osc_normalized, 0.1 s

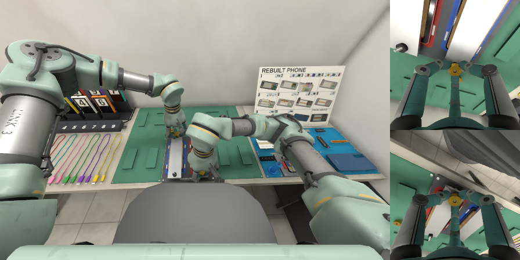R 315 -23 50, 0 0 -100, 1 100 0, 20, tips 0 -19 146, 16 9 146, -16 9 146. L 502 87 50, 0 1 -100, -82 57 0, 19, tips 0 18 145, 15 -9 146, -15 -9 145. Base. Head 0 48. Camera 105 1 523, 67 0 -75, 0 -100 0

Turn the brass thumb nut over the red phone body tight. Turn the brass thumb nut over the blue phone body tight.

[0.000, 0.000, 0.000, 0.000, 0.000, 0.000, 0.91, 0.000, -0.025, 0.006, 0.019, 0.019, 0.013, -0.025, 0.025, 0.019, 0.000, 0.000, 0.000, 0.000, 0.000, 0.000, 0.92, 0.000, 0.044, 0.019, 0.044, -0.038, 0.025, -0.050, -0.025, 0.025, 0.000, 0.000, 0.000, 0.000, 0.000]
